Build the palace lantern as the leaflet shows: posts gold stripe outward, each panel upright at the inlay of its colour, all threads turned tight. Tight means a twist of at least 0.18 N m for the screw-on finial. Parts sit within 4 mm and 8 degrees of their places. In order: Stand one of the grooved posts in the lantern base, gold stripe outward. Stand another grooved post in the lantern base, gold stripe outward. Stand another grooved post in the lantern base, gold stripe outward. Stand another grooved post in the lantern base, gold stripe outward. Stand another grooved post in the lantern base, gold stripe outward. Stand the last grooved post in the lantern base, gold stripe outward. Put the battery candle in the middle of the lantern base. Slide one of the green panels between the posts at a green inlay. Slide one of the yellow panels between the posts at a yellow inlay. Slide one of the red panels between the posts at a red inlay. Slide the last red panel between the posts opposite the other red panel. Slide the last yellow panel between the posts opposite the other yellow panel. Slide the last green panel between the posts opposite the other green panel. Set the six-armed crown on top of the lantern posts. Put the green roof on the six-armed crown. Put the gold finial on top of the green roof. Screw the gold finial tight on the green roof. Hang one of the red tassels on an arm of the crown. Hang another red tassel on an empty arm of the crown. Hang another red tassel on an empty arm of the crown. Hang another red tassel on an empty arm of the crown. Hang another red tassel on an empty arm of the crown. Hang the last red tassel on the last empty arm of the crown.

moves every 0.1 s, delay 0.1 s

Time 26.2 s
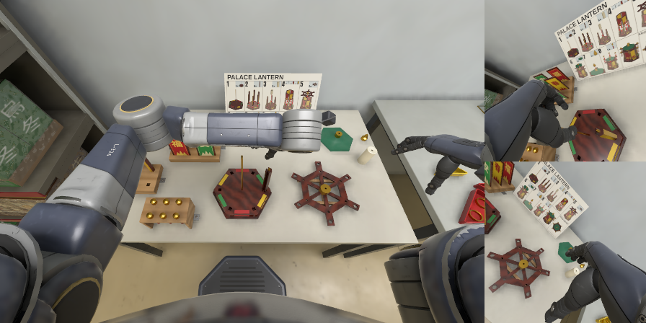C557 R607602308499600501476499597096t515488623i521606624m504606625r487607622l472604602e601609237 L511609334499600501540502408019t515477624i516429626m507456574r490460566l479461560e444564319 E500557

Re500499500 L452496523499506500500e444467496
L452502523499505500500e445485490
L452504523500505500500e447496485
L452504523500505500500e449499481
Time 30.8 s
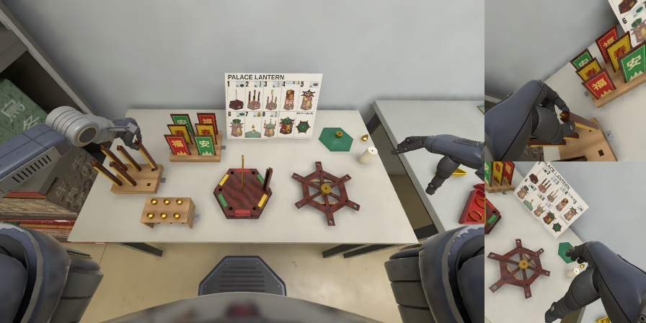C557 R607602308499600501476499597096t515488623i521606624m504606625r487607622l472604602e602609237 L416626349500600500505500400006t515468624i515439625m507456567r490460559l479460554e373566259 E500557

L548498480500493500500m500500497l500499498
L548498480500494500500m500499498r499499499
L548498480500494500500e514513534
L548498480500493499500e519512540
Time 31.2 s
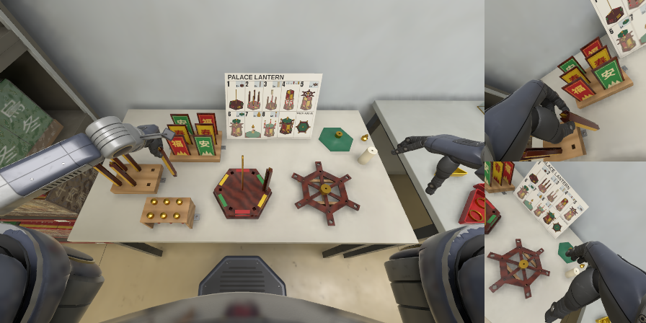C557 R607602308499600501476499597096t515488623i521606624m504606625r487607622l472604602e602609237 L440626339500600501516501401006t515468624i515439625m507455563r490459557l478459552e377572270 E500557

L548498480500493499500r500499499l500499499e525514544
L548498480499494500500e531515547
L548498479499494500500e539515548
L548498479500494500500e546516546
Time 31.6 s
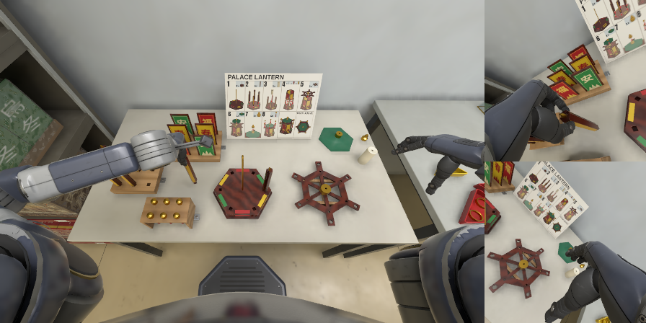C557 R607602308499600501476499597096t515488623i521606624m504606625r487607622l472604602e602609237 L459625331500600500525500403006t515468624i515439625m507455563r490458556l478458551e391579290 E500557

L548499479500494500500e553516543
L548499480499494500500e557507541
L548499480499494500500e560493540
L548498479500494500500e563482537
